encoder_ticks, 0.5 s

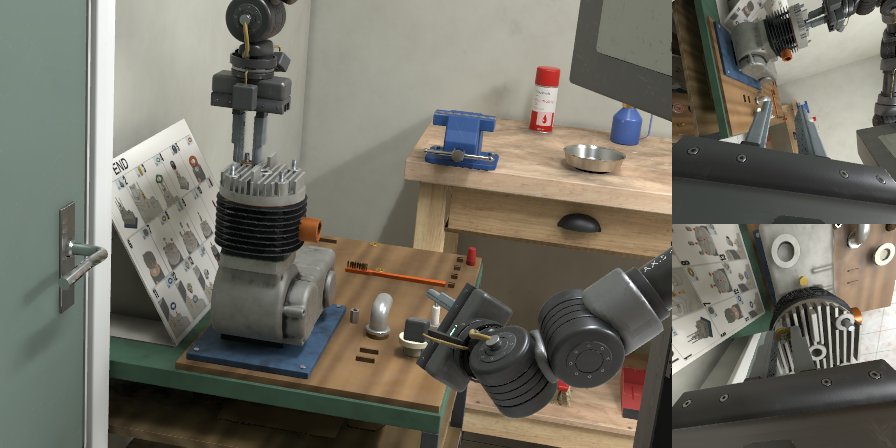R joints 101 14 -126 66 -63 23 -94, 644 -222 1111, 1 0 -100, -85 53 -1, 18. L joints 54 45 -96 64 3 67 -69, 536 224 1031, 1 -100 -9, -53 -8 84, 30. Torso joints 932. Base. Camera 1110 1360 1542, -35 -89 -31, -94 34 8
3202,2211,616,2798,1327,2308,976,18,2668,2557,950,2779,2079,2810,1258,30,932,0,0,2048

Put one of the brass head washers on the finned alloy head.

3214,2215,620,2810,1319,2310,979,33,2668,2558,950,2780,2079,2809,1258,30,932,0,0,2048
